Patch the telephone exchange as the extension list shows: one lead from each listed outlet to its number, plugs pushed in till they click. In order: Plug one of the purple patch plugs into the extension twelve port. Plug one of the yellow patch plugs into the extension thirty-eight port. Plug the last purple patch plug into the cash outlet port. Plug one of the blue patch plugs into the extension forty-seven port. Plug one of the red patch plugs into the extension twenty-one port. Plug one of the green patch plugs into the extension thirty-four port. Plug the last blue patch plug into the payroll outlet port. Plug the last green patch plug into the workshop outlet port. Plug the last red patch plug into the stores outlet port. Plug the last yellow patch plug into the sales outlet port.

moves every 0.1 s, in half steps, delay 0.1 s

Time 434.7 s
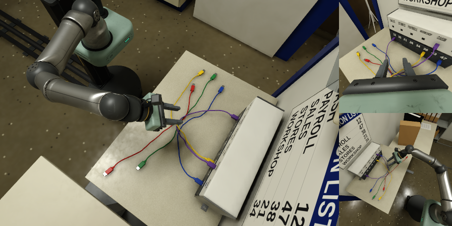C568 R516653313580558517521500402040e394649343

R503508607502462501500
R503510607502462501500
R506512604499460502500
R508518593499460502500
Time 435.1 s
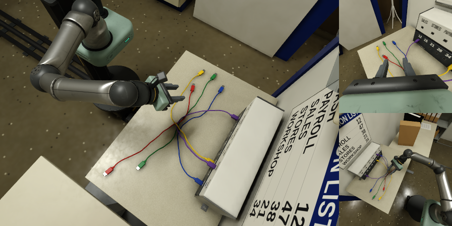C568 R517655336571559538548500412040e395652343

R514528582500462503500
R523540569500462503500
R532554554500462500500
R539564538500462500500
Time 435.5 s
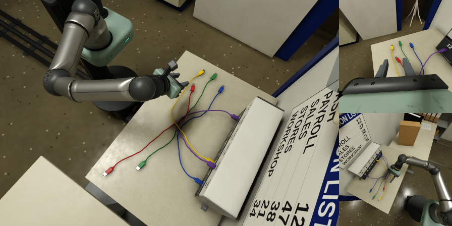C568 R521662353556560557571500430040e404656341

R542570531499464502500
R542570524499466502500
R537564517499472502500
R531550513499478502500
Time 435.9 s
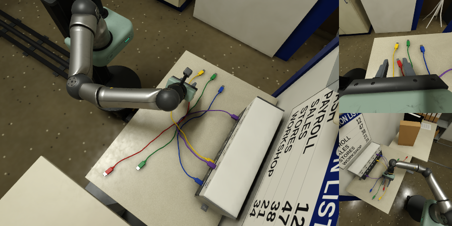C568 R530677359539561570587501451040e421664342

R522536511497482500500
R515524506498490499500
R506512502500496500500
R502504501
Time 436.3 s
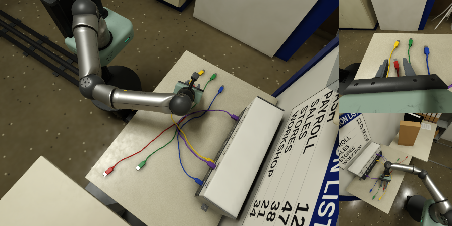C568 R534685361531561573592500461040e431666344

hold
R501500498
hold
R500500500500498500500
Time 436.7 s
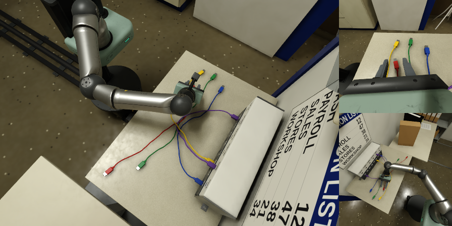C568 R534685361530561573592501461040e432667344

hold
hold
R500506503
R504514505500500500491
